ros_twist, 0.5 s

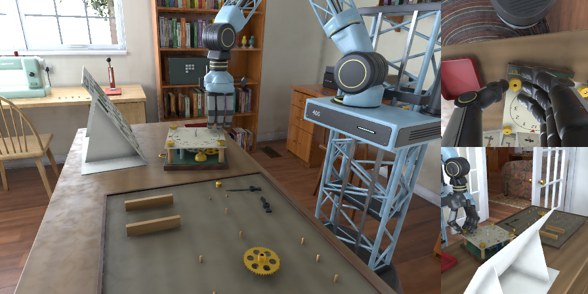R 489 -197 104, 0 0 -100, 29 96 0, 22, tips 0 -22 175, 30 17 177, 0 23 179, -30 17 177. Base. Camera 912 663 396, -42 -83 -38, -89 45 2

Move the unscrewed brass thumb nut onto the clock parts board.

twist: {linear: {x: 0.000, y: -0.001, z: 0.037}, angular: {x: 0.00, y: 0.00, z: 0.00}}
gripper: {position: 0.007}
thumb: {thumb_x: 0.000, thumb_y: -0.003, thumb_z: 0.000}
index: {index_x: 0.000, index_y: 0.000, index_z: 0.000}
middle: {middle_x: 0.000, middle_y: 0.000, middle_z: 0.000}
ring: {ring_x: 0.000, ring_y: 0.002, ring_z: 0.000}
cmd_vel: {linear: {x: 0.000, y: 0.000}, angular: {z: 0.000}}
